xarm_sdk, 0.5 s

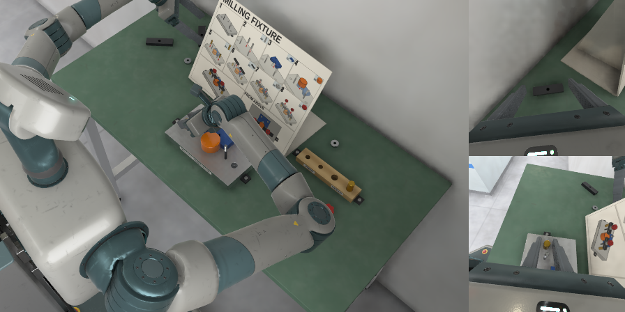R 481 229 908, -8 65 -76, 99 12 0, 29. L 747 522 895, 52 -39 -76, -60 -80 0, 112. Camera 3 -549 2124, 35 41 -84, 78 -63 2
right.set_servo_cartesian([480.8, 228.9, 908.3, 179.9, -40.8, 96.9])
right.set_gripper_position(193)
left.set_servo_cartesian([747.4, 522.2, 895.5, -179.9, -40.9, -37.0])
left.set_gripper_position(741)

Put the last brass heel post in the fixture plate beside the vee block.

right.set_servo_cartesian([505.9, 170.6, 991.4, 179.9, -40.8, 88.4])
left.set_servo_cartesian([747.3, 522.2, 895.6, -179.8, -40.8, -37.0])
